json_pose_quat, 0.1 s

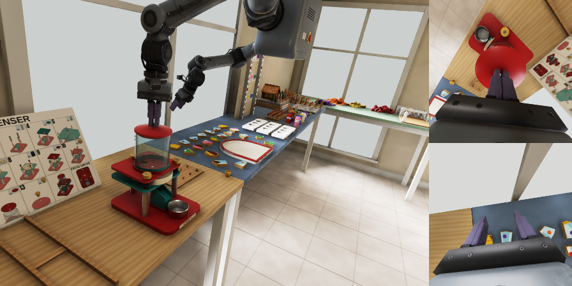R 486 96 198, 55 -3 -84, 1 -100 4, 57. L 164 639 297, 0 0 -100, 86 51 0, 6. Base. Camera -370 1253 550, 43 -83 -35, -86 -50 12
{"right": {"position": [0.486, 0.096, 0.198], "rotation": [0.018, 0.958, 0.012, 0.285], "gripper": 0.057}, "left": {"position": [0.164, 0.639, 0.297], "rotation": [0.001, 0.496, 0.868, -0.002], "gripper": 0.006}, "base": [0.000, 0.000, 0.000]}

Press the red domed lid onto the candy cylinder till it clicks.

{"right": {"position": [0.486, 0.095, 0.198], "rotation": [0.018, 0.959, 0.011, 0.284]}, "left": {"position": [0.163, 0.639, 0.286], "rotation": [0.000, 0.496, 0.868, 0.000], "gripper": 0.000}}
